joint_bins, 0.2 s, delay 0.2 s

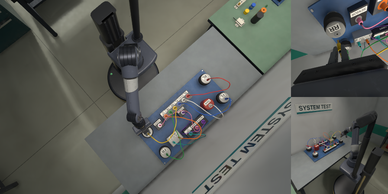R joints 39 30 89 33 36 -54, 526 -287 166, 57 -6 -82, 12 99 1, 12. Torso joints 500. Base. Camera 466 -250 1370, -10 10 -99, 68 73 0

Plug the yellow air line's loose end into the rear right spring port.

128 129 129 129 127 127 1 128 128 128 128
